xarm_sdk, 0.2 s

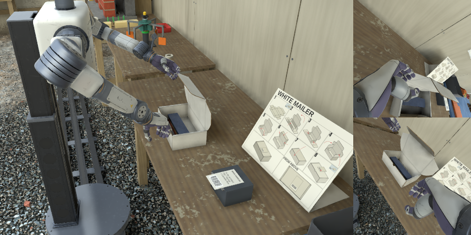R 343 -313 155, 0 14 -99, 81 58 8, 32, tips 15 23 124, 20 70 126, 4 70 126, -12 71 121, -28 73 109. L 496 129 219, 22 -96 -19, -88 -27 39, 32, tips 15 -23 124, 21 -70 125, 4 -71 126, -12 -71 122, -27 -73 109. Base. Camera 227 -1377 883, 16 84 -52, 98 -18 1
right.set_servo_cartesian([343.2, -312.7, 154.8, 175.2, -6.8, 125.9])
right.set_gripper_position(281)
right.move_thumb(15.2, 23.5, 123.9)
right.move_index(20.4, 70.0, 125.8)
right.move_middle(3.8, 70.3, 125.7)
right.move_ring(-12.4, 71.1, 121.2)
right.move_little(-27.6, 72.8, 109.2)
left.set_servo_cartesian([496.4, 129.4, 219.2, 115.2, -64.2, -10.3])
left.set_gripper_position(288)
left.move_thumb(14.8, -22.8, 124.4)
left.move_index(20.9, -69.8, 125.4)
left.move_middle(4.0, -70.9, 125.7)
left.move_ring(-12.1, -70.6, 121.8)
left.move_little(-27.4, -72.8, 109.4)
base.move(0.0, 0.0, 0.0)

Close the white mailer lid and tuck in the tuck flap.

right.set_servo_cartesian([365.1, -307.4, 161.0, 175.2, -10.0, 124.9])
right.set_gripper_position(285)
right.move_thumb(14.6, 24.1, 123.7)
right.move_index(20.4, 69.9, 125.8)
right.move_middle(3.8, 70.8, 125.6)
right.move_ring(-12.4, 70.3, 121.2)
right.move_little(-27.6, 72.9, 109.2)
left.set_servo_cartesian([502.8, 128.0, 220.4, 122.5, -64.6, -19.3])
left.set_gripper_position(291)
left.move_thumb(15.0, -23.1, 124.4)
left.move_index(20.9, -69.2, 125.3)
left.move_middle(3.9, -71.6, 125.6)
left.move_ring(-12.1, -70.7, 121.8)
left.move_little(-27.5, -73.0, 109.4)
base.move(0.0, 0.1, 0.0)
